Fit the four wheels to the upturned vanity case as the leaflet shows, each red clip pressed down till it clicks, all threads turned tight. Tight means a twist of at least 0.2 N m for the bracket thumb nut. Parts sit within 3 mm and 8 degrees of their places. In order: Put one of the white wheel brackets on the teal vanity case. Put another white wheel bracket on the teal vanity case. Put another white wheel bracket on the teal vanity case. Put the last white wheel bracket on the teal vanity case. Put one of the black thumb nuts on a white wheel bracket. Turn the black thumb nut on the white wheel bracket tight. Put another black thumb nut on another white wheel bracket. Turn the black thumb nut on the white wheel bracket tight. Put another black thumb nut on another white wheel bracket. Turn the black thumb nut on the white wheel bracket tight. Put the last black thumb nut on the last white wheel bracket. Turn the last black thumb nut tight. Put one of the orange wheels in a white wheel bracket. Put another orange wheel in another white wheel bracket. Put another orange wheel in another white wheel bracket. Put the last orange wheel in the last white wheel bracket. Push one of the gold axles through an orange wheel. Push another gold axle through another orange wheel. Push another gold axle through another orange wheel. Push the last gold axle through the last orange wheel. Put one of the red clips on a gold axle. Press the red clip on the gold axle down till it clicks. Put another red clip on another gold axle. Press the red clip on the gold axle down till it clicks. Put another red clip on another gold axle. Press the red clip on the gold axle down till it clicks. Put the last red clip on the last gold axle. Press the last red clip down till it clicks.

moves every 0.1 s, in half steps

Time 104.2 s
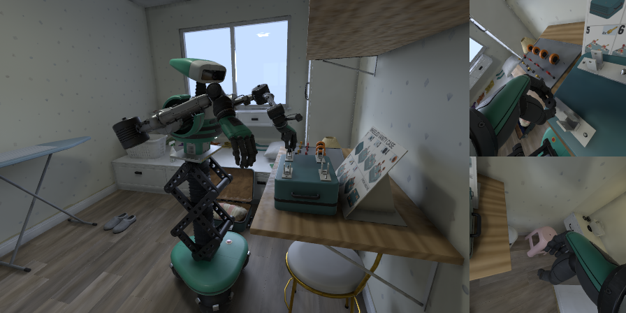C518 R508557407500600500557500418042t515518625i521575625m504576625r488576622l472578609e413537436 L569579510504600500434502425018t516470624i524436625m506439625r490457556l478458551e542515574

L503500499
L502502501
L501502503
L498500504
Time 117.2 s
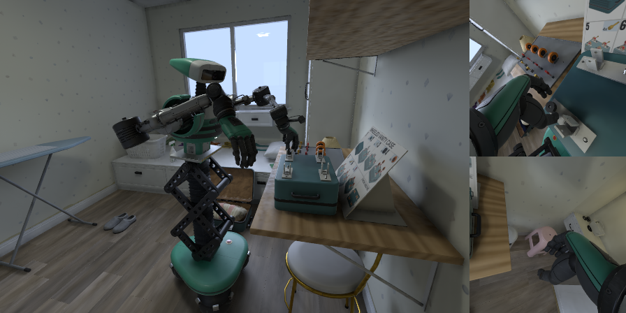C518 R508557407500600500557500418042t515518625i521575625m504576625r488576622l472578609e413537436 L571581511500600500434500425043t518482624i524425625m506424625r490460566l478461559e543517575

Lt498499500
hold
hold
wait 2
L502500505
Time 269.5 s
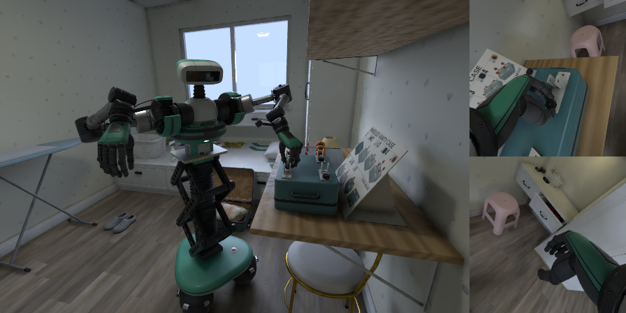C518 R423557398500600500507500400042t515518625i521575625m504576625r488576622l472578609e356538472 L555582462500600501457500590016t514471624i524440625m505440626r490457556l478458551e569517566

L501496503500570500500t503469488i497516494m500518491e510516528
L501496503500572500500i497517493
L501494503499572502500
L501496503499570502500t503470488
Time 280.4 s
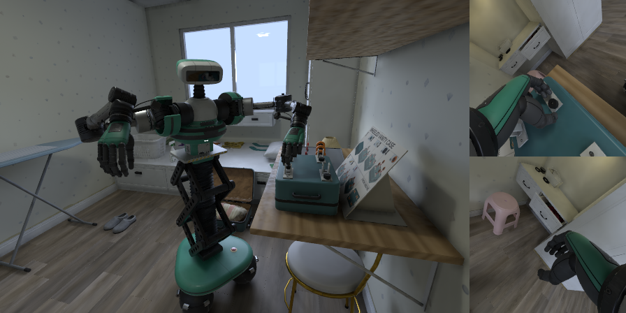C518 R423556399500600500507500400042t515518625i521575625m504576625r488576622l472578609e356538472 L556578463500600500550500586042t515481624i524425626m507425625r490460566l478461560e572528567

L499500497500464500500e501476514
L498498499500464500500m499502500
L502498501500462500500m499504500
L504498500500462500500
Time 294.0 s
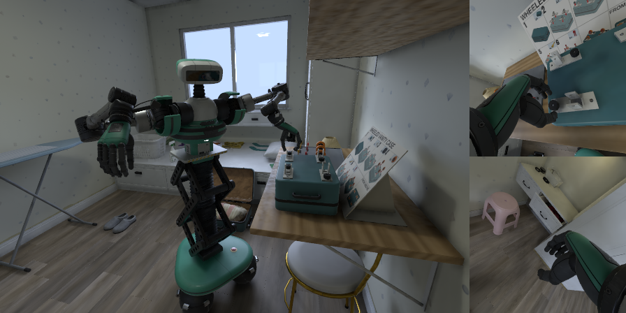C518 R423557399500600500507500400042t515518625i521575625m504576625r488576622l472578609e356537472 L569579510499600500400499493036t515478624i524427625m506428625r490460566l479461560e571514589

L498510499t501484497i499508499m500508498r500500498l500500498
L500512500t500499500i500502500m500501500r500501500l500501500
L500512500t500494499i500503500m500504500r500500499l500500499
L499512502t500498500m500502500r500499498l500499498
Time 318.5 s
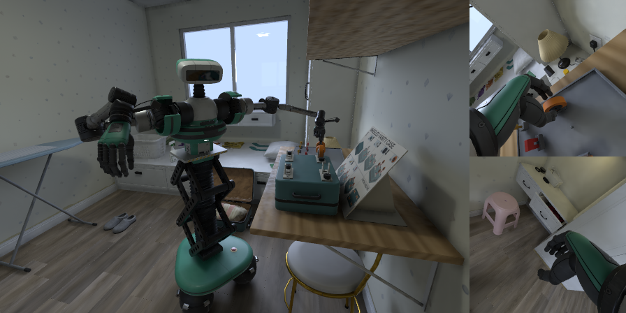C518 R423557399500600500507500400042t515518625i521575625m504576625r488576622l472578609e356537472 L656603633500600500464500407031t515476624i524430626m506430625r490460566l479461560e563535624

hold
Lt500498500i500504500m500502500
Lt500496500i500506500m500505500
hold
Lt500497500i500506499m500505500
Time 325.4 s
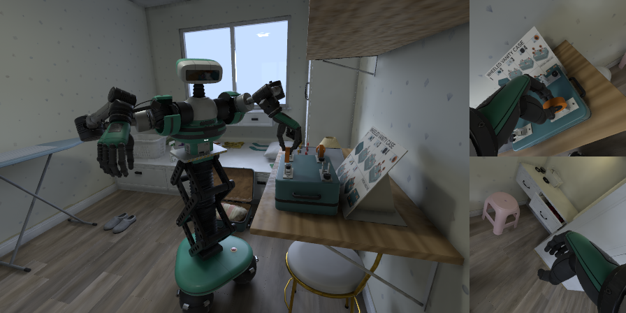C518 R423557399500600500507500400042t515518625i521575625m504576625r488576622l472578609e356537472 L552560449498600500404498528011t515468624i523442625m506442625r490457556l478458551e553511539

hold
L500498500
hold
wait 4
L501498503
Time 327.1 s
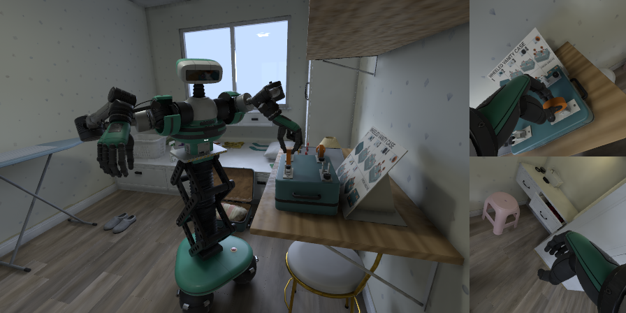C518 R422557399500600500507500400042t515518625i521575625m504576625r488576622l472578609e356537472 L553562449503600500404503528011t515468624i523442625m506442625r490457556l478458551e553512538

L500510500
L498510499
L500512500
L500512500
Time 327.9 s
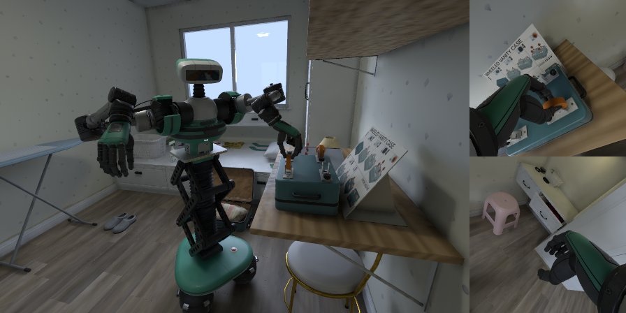C518 R423557399500600500507500400042t515518625i521575625m504576625r488576622l472578609e356537472 L553567449503600500404503528011t515468624i523442625m506442625r490457556l478458551e554514538

L500510500
L500510500
L500510500t501486496
L500512500
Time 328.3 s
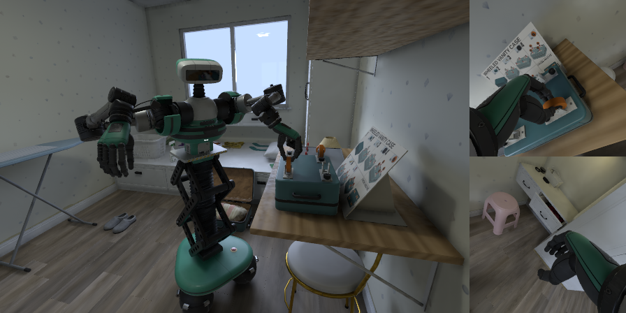C518 R423557399500600500507500400042t515518625i521575625m504576625r488576622l472578609e356537472 L553570448503600500404503528011t515468624i523442625m506442625r490457556l478458551e554515538

L500512500
L499510502
L499508502
L502506501
hold
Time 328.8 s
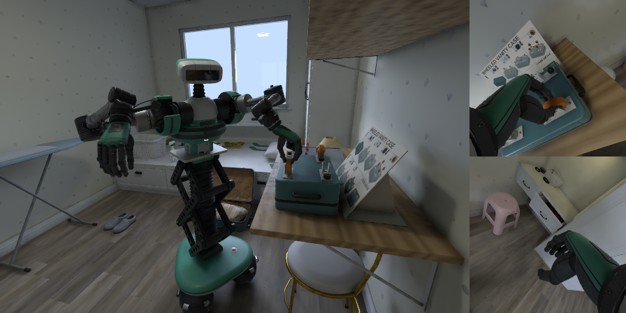C518 R422557399500600500507500400042t515518625i521575625m504576625r488576622l472578609e356537472 L553572448503600500404503528011t515468624i523442625m506442625r490457556l478458551e554516538

L500498500
hold
hold
hold
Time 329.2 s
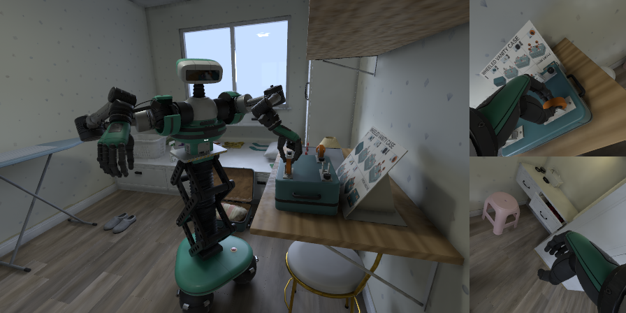C518 R423557399500600500507500400042t515518625i521575625m504576625r488576622l472578609e356537472 L553571448503600500404503528011t515468624i523442625m506442625r490457556l478458551e554516538

L499500502
hold
L502500501t500493498i500505498m500503498
Lt500501500i500501500m500501500
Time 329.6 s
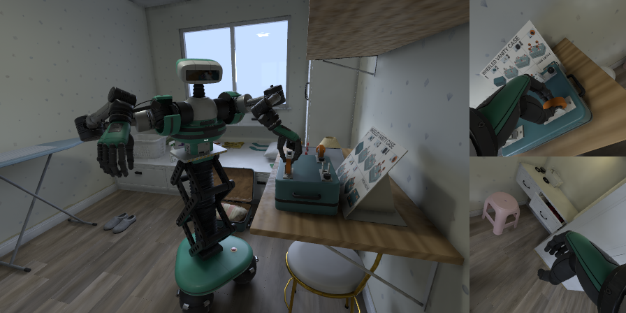C518 R422557399500600500507500400042t515518625i521575625m504576625r488576622l472578609e356537472 L553571448503600500404503528011t515469624i523442625m506442625r490457556l478458551e554516538

Li500499500m500499500
Lt500501500i499498500m500498500
Lt500501500i500497500m500497500
Lt500502500i500497500m500497500
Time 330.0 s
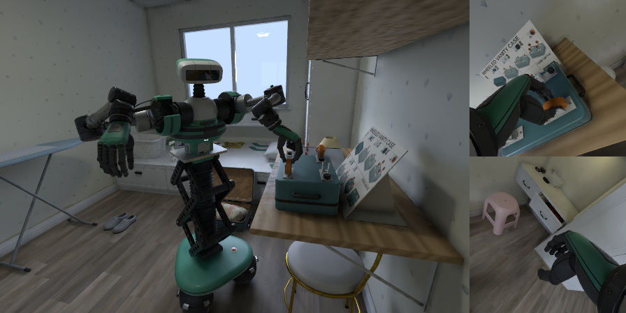C518 R423557399500600500507500400042t515518625i521575625m504576625r488576622l472578609e356537472 L553572448503600500404503528016t515471624i523440625m507440625r490457556l478458551e554516538

Lt500506500i500492500m500492500r500502503l500502502
Lt500504500i500493500r500501503l500501502
Lt500501500r500502506l501502505
Lr500500504l500500504
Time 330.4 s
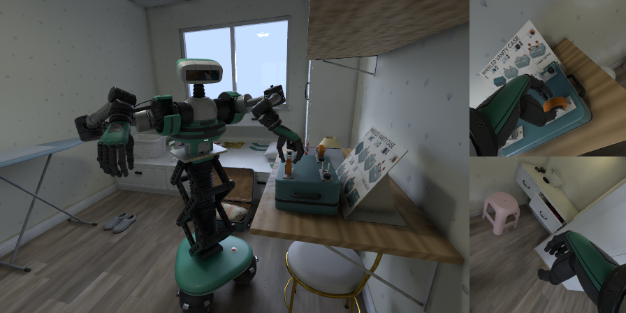C518 R423557399500600500507500400042t515518625i521575625m504576625r488576622l472578609e356537472 L553572448503600500404503528028t514475624i523433625m507432625r490458560l478460554e554516538

L500484500t501501500i501498500m500498500r500501502l500501502
L500456500r500500502l500500502
L518440505500498500500t500502500
L551442512500496500500r500500502
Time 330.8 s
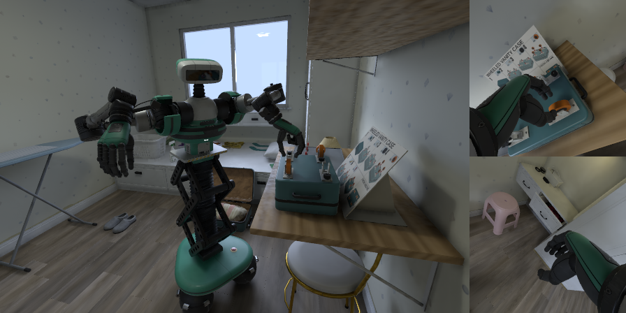C518 R422557398500600500507500400042t515518625i521575625m504576625r488576622l472578609e356537472 L554564449503600500404503527030t515476624i524431625m507430625r490459563l478460557e554514539

L575458530500492500500r500500502l501500502
L583474552500486500500e532486549
L583488570500480500500r500500502e536488559
L578496579500476500500r500501501e537498561
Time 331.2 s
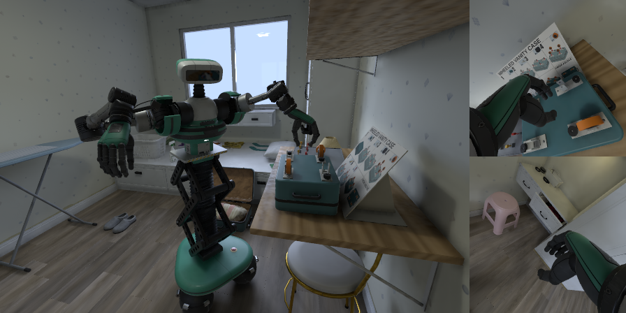C518 R423557399500600500507500400042t515518625i521575625m504576625r488576622l472578609e356537472 L572558459503600500402503517031t515476624i524431625m507430625r490459565l479460559e560511549

L573504583500474500500e536506563
L570508584500472500500e531506560
L568510585500472500500l500501500e527506563
L566514588500474500500e525508564
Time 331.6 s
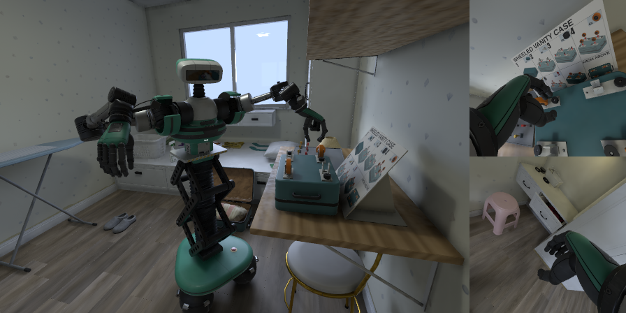C518 R423557399500600500507500400042t515518625i521575625m504576625r488576622l472578609e356537472 L587559477502600500400502497031t515476624i524431625m507430625r490460566l479461559e567512563

L566514588502474501500e520508563
L563516589502472501500
L560516590500472500500
L559520592500474500500
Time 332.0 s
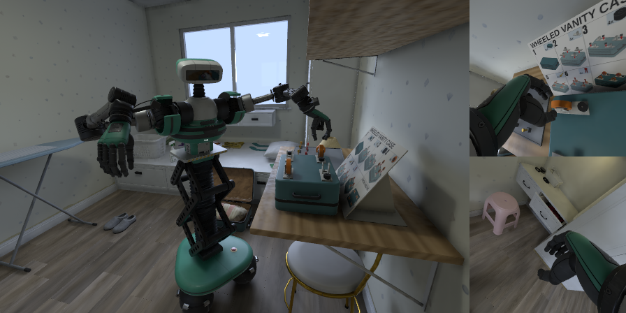C518 R423557399500600500507500400042t515518625i521575625m504576625r488576622l472578609e356537472 L599562494502600500402502479031t515476624i524431625m507430625r490460566l479461559e571515577

L559520592502474501500
L558520591502472501500e503512557
L555522591500472500500e501512557
L555522591500474500500e499516556
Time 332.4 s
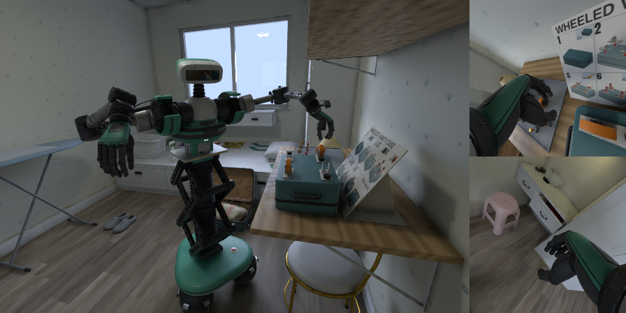C518 R423557399500600500507500400042t515518625i521575625m504576625r488576622l472578609e356537472 L613567517501600500410501457031t515476624i524431625m507430625r490460566l479461559e572519591

L555522591500474500500
L554524593500474500500
L553526595502472501500
L551524594502472501500
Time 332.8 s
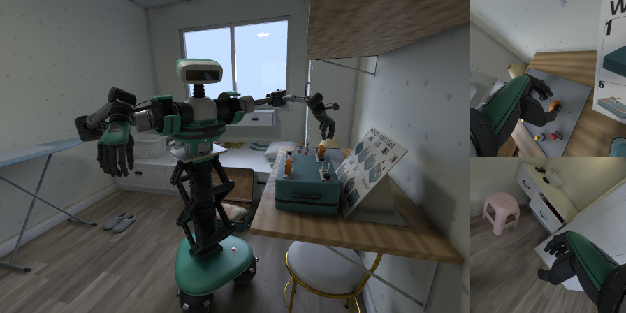C518 R423557399500600500507500400042t515518625i521575625m504576625r488576622l472578609e356537472 L625573537500600500420500440031t515476624i524431625m507430625r490460566l479461559e572524602

L549526595501474498500
L549528595501474498500
L546528596500472500500
L545528597500472500500e494510528
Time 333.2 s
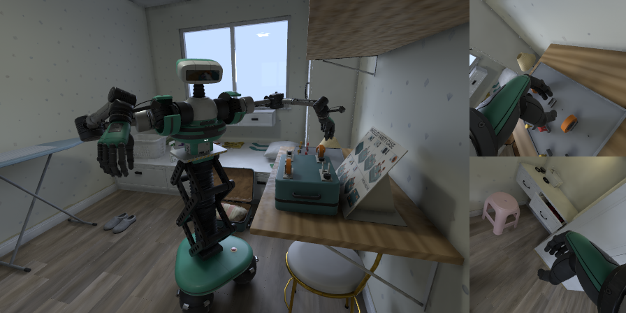C518 R423557399500600500507500400042t515518625i521575625m504576625r488576622l472578609e356537472 L635578556500600500432501427031t515476624i524431625m507430625r490460566l479461559e570528610

L543528596500474500500e493506526
L540528597500474500500
L538532598500474500500
L533534598500474500500
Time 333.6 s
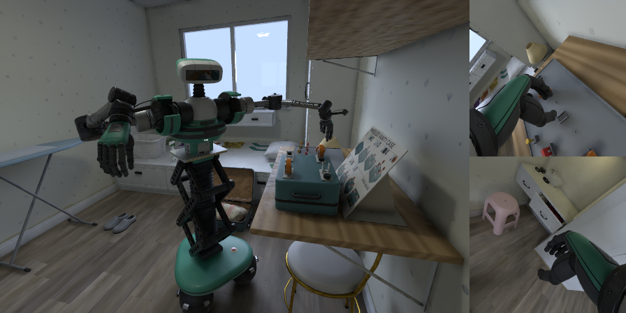C518 R423557399500600500507500400042t515518625i521575625m504576625r488576622l472578609e356537472 L645585580500600500450500414031t515476624i524431625m507430625r490460566l479461559e568530615

L526534598500478500500
L517536598500482500500
L503532586501488498500
L489526562501494498500
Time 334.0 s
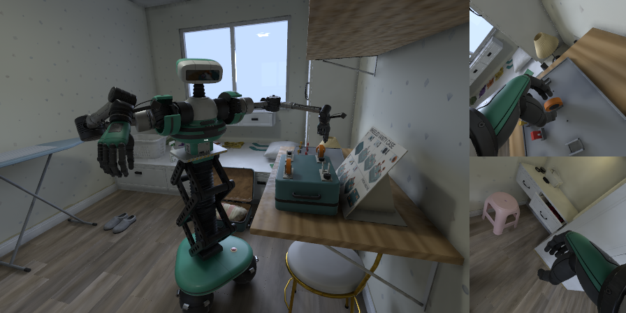C518 R423557399500600500507500400042t515518625i521575625m504576625r488576622l472578609e356537472 L649593600499600500462499407031t515476624i524431625m507430625r490460566l479461559e565533621

L485516535
L491506513
L497500501
hold
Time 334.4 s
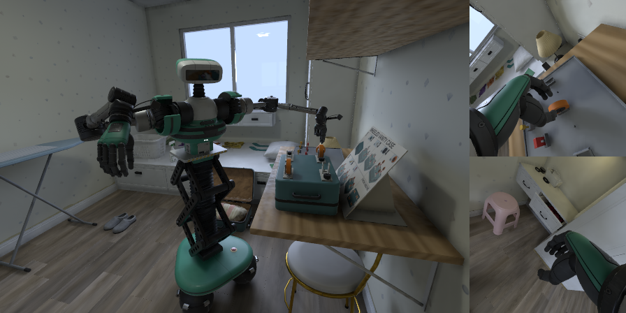C518 R422557399500600500507500400042t515518625i521575625m504576625r488576622l472578609e356537472 L646595605500600500463500407031t515476624i524431625m507430625r490460566l479461559e563534624

hold
hold
hold
hold
L495508504500498500500
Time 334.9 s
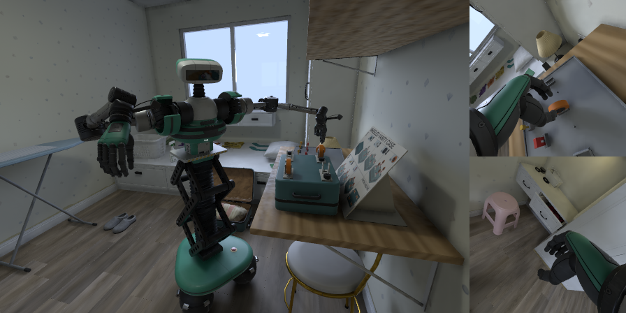C518 R423557399500600500507500400042t515518625i521575625m504576625r488576622l472578609e356537472 L646595605500600500463500407031t515476624i524431625m507430625r490460566l479461559e563534624

L492516507
L494528506500498500500
L497534501
L500532500
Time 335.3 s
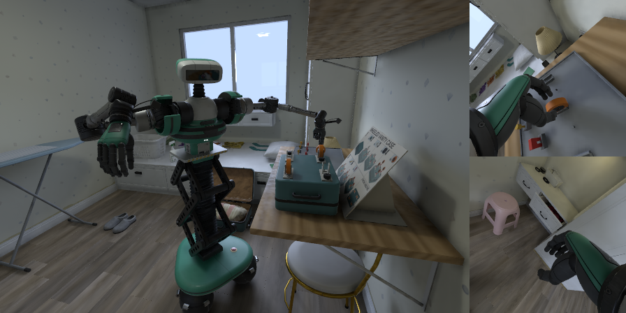C518 R423557399500600500507500400042t515518625i521575625m504576625r488576622l472578609e356537472 L645602606500600500464500407031t515476624i524431625m507430625r490460566l479461559e563534624

L500522500
L500512500
hold
hold
Lt500498500i500503500m500503500
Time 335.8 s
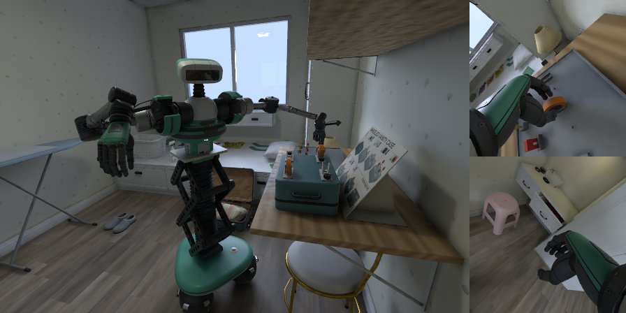C518 R423557399500600500507500400042t515518625i521575625m504576625r488576622l472578609e356537472 L645604606500600500464500407031t515476624i524431625m507430625r490460566l479461559e563534624

Lt500495500i500505500m500505500
Li500505500m500505500
Lt500496500i500505500m500505500
Lt500496500i500505500m500505500
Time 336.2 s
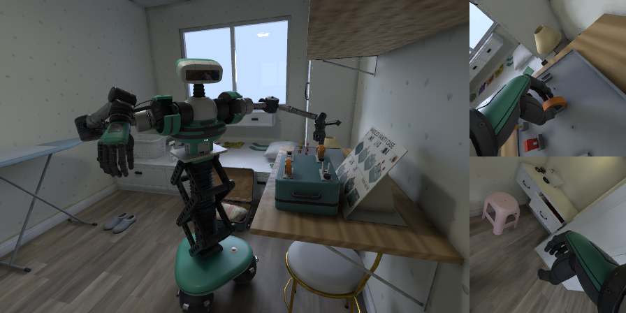C518 R423557399500600500507500400042t515518625i521575625m504576625r488576622l472578609e356537472 L645604606500600500464500407020t515472624i524436625m507436625r490460566l479461559e563534624

Lt500496500i500505500m500505500
Lt500496500i500505500m500505500
Lt500501500i500506500m500505500
Lt500497499i499502499m500502499
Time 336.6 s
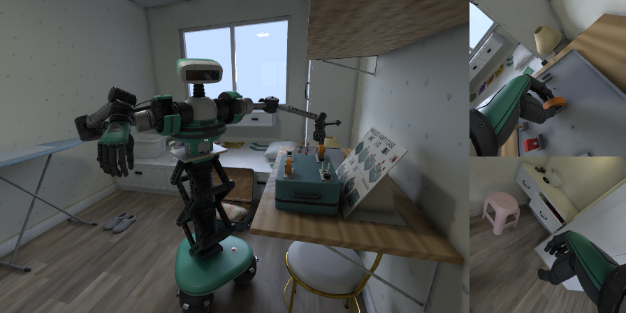C518 R423557399500600500507500400042t515518625i521575625m504576625r488576622l472578609e356537472 L645604606500600500464500407014t515470625i524441626m507441626r490460566l479461559e563534624

Lt501489497i499504498m499503498r500500498l500499498
Lt502481494i498505497m499505496r500500497l501500497
Li499507497m499507496r500500497l501499497
Li498509497m500508497r500500497l501499497
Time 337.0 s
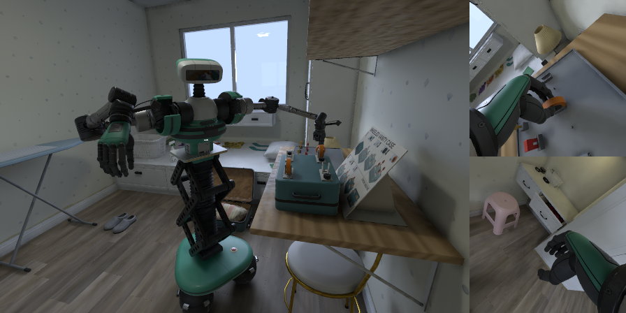C518 R423557399500600500507500400042t515518625i521575625m504576625r488576622l472578609e356537472 L645604606500600500464500407011t515467624i524441625m506441625r490460563l479461557e563534624

Lr500500497
Lt501484495r500500497l500500498
Lr500500497l500500498
hold
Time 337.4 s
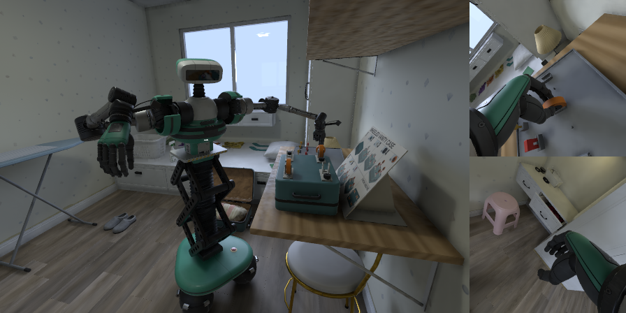C518 R423557399500600500507500400042t515518625i521575625m504576625r488576622l472578609e356537472 L645604606500600500464500407011t515467624i523441625m507441625r490460559l479460554e563534624

L500494500r500499498l500499498
L500466500
L501438494
L512438466500504500500r499499499l500499499
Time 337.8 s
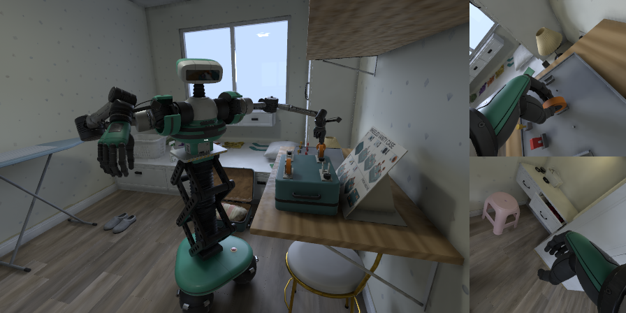C518 R423557399500600500507500400042t515518625i521575625m504576625r488576622l472578609e356537472 L646599606500600500464500407011t515467624i523441625m507441625r491459558l479459552e563534625

L519452431500510500500
L504460409500520500500
L481462401502530501500m499508496r500499499
L464460403500534500500
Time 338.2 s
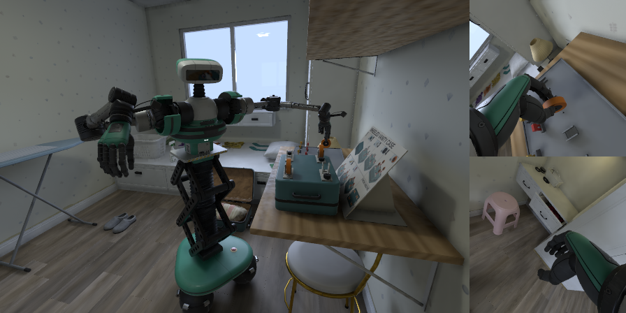C518 R423557398500600500507500400042t515518625i521575625m504576625r488576622l472578609e356537472 L647589590500600500454500411011t515467624i523441625m507441625r490459557l478458551e566532619

L455462407500536500500
Re498500499 L450464409500536500500e501488498
L449466406498536499500
L446466407497536501500
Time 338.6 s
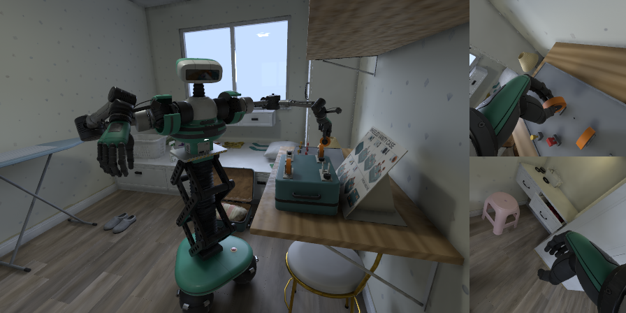C518 R422556399500600500507500400042t515518625i521575625m504576625r488576622l472578609e356536472 L636580567501600500429501429011t515467624i523441625m506441625r490458556l478458551e566530619

L443468412499536502500
L440468413499536502500
L439470412499536502500
Re498500499 L438470414500536500500e510480474
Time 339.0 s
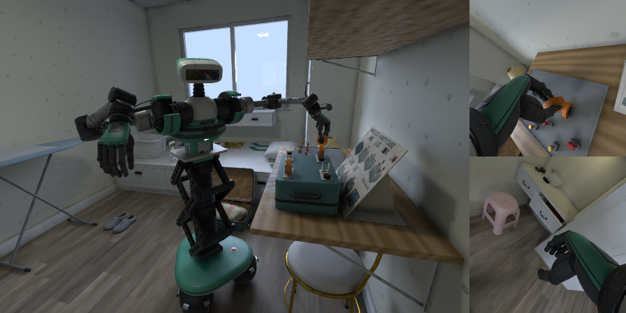C518 R423557399500600500507500400042t515518625i521575625m504576625r488576622l472578609e356537472 L623573547500600500413500451011t515467624i523441625m506441625r490458556l478458551e568528615

L435470414500536500500e509478471
L435470414499534502500e510480469
L431474417499536502500e509482466
L430472419499536502500e508474465
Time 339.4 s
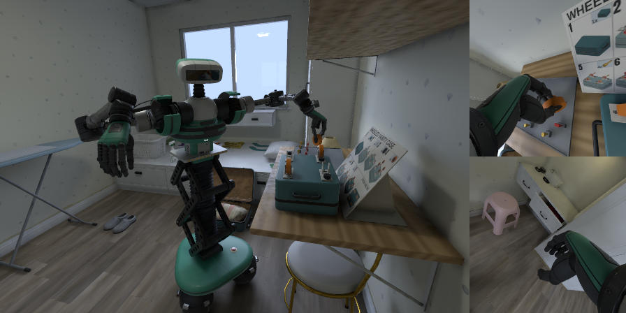C518 R423557399500600500507500400042t515518625i521575625m504576625r488576622l472578609e356537472 L608567529500600500403500476011t515467624i523441625m506441625r490458556l478458551e570524608

L429474421499536502500
L427474421497536501500
L424478422497536501500
L420480425499536502500
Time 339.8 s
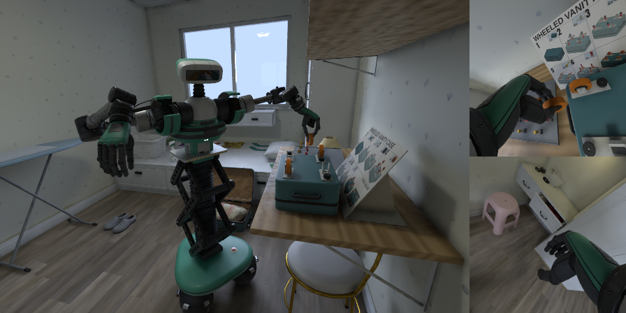C518 R423557399500600500507500400042t515518625i521575625m504576625r488576622l472578609e356537472 L592562511499600500400499503011t515467624i523441625m506441625r490458556l478458551e571519599

L416482429500536500500e502478451
L413488439500530500500e498474449
L413492450499522502500e497476455
L427500471497514501500
